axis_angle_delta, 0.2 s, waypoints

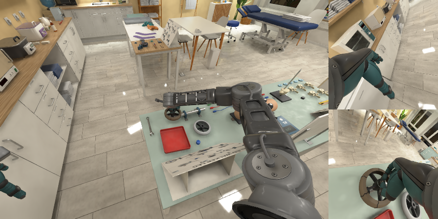R 452 -628 96, 0 0 -100, 3 -100 0, 2, tips 17 33 107, 19 57 108, 6 43 67, -10 40 59. L 599 60 390, 0 0 -100, -100 0 0, 96, tips 15 12 123, 21 -106 124, 4 -106 125, -13 -107 122. Head -60 47. Camera 200 -69 767, 35 -59 -73, -86 -51 0

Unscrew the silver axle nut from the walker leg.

right position: 0.1 -0.2 -0.1; rotation: 0.02 0.01 1.00 28.5; gripper: 0.0; thumb: 0.1 0.6 -0.3; index: 0.1 -0.9 -0.5; middle: 0.0 0.0 -0.2; ring: 0.0 0.1 -0.2
left position: 0.0 0.0 0.0; rotation: 0.36 -0.37 0.86 0.1
head: 0.2 0.0
